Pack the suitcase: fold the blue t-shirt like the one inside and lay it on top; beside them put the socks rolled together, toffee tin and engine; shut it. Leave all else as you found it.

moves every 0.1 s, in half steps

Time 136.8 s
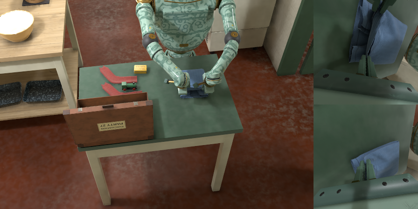C550 R525876594507588547493454588007e481810626 L556875597486588545493454588003e596817636

R496506493498502501500 L496506493
R496506493 L496506493498500501500
R497504495498500501508 L497504495497498499511
R499502498 L499502498
L500500500500500500500
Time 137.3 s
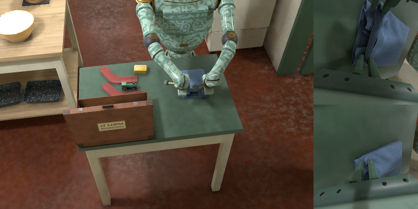C550 R525877592506589546494454589015e483811626 L556877595486589544492454589014e592817636

hold
hold
hold
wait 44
R500498500499500498503 L500498500498500501503
R501498493495500498500 L502498492496500500500
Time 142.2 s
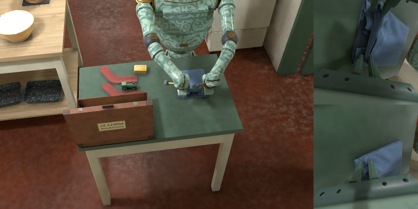C550 R524877592507589546493455589018e482811626 L556877595486589544493455589017e592817636

R502498483490500499500 L502498483490500499500
R502496478487500501500 L500498479486500499500
R502496478486500499500 L502496478486500499503
R502496478484500500500 L502496478486500499500
R502496478484500500504 L500496479483500498500
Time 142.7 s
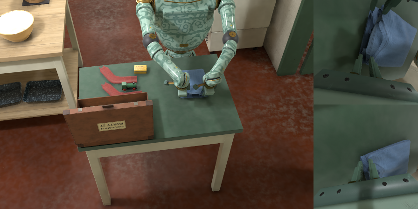C550 R525877587507593535493465594018e481810626 L556876589487593534492465593020e594816636

R501494481483500498500 L502494483483500498500
R499492487483500498503 L504492486484500500503
R498490492484500500500 L502490492484500500500
R496486497486500499500 L504486498483500498503
R492476502485500497500 L508476502486500499500
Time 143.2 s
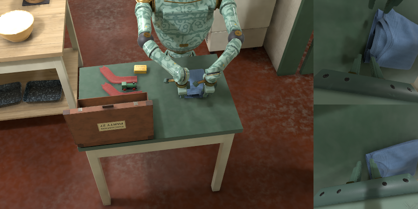C550 R525875583508597521493480598024e473807625 L557874586488597519492480598026e602815637

R487466505485500497504 L513468507486500499500
R482462510486500499500 L516464512486500499500
R482462510488498500500 L515466515488498500503
R484472513491486496500 L513474516496488500500
R485484515493476495500 L510484515502478504500
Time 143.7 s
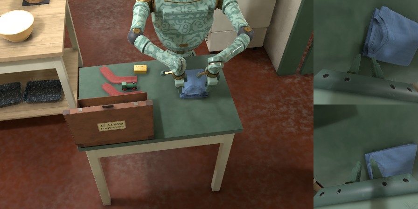C550 R521866585510599509489493599028e460801625 L560866589488599508488491599029e615810639

R486490517494470494500 L510490515503472505500
R488490516493470492504 L511490517502470504503
R490490515492470493500 L510490518502470504500
R489492517492468493500 L510492518503470505500
R491494516493468492500 L510494518505468504500
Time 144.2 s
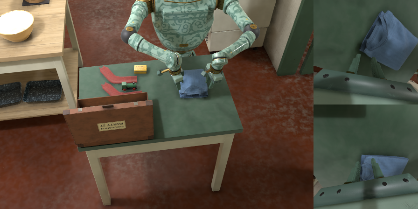C550 R518863589514599505461501592032e451799627 L563864593482598505462488592032e623809642

R491496516493468492503 L508494518505468504503
R492496518492468493500 L505494518502468504500
R494496517491466491500 L505496518502468504500
R495496516491466491500 L505498518503468505500
R494498517493466492504 L503498519503468505503
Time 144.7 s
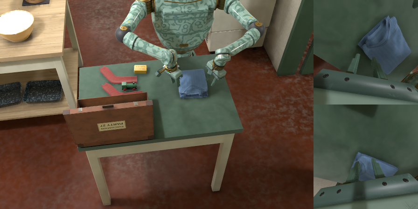C550 R516863594521598502435512575035e443800629 L565863597477597502437484576035e631808646

R496498518493466492500 L501498518503468505500
R496498518491466491500 L501498518505468504500
R498500517488468495500 L498498517505468504500
R496500518486468496500 L498500517503468505503
R501502518485468497500 L497502520503468505500
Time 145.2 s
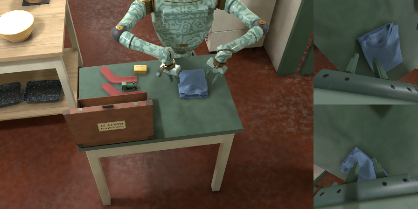C550 R515863598526597500416523550039e438800632 L565863602473596497418478553041e636807649

R501504518485470497504 L497504520504468507500
R501506518486470496500e486496508 L495504516504468507500
R502508517485470497500 L495508516504468507503
R502508517485470497500 L495508516503470505500
R505510518485470497500 L496510518503470505500
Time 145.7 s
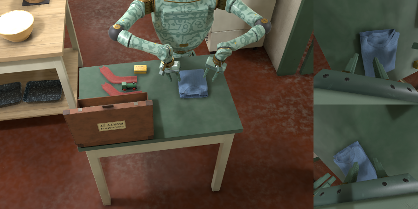C550 R515865603530595494407530520043e434800634 L564865606469595491407472525044e640807652

R504510516487470498500 L494510517501470506500
R504512516487472498503 L494512517501472506500
R506512515486472496500 L493512516503472505500e507498505
R506512515487474498500 L492512514503474505503
R503508510492484498500 L494506510502484504500
